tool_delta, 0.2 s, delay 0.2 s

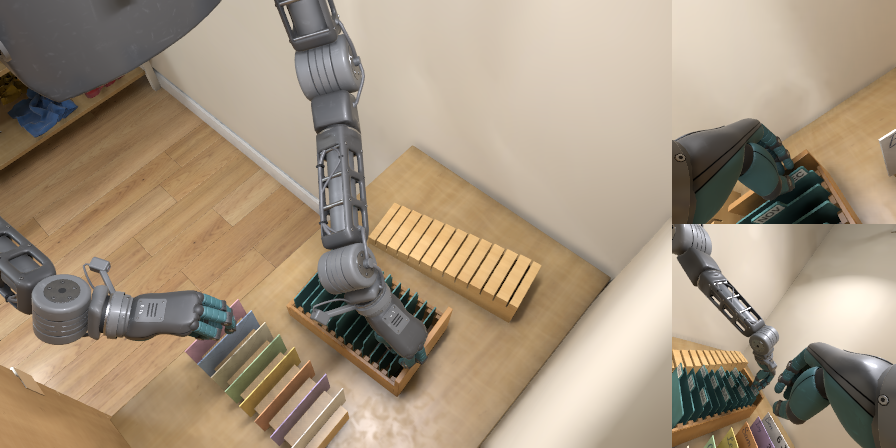R -228 763 284, 50 86 0, 86 -50 1, 10, tips 15 34 124, 24 59 125, 6 59 126, -10 40 66. L 55 936 286, 7 100 0, -77 6 63, 8, tips 15 -35 124, 24 -58 125, 6 -58 125, -10 -40 64. Base. Camera 1063, -6 86 51, 100 7 0

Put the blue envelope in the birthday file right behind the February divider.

R500500500500500500499t500501500i500500500m500500500r500500500 L459522445499499500501t500500500i500500500m500500500r500500502 B500500500
